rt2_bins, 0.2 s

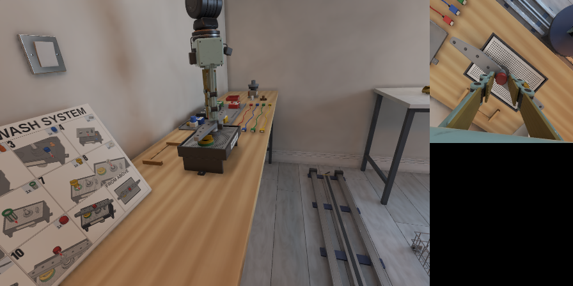R 677 -397 972, 0 0 -100, -51 86 -1, 39. Base. Camera 426 307 1162, 31 -87 -39, -95 -30 -7

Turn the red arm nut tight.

0 128 128 128 128 128 191 199 128 128 128
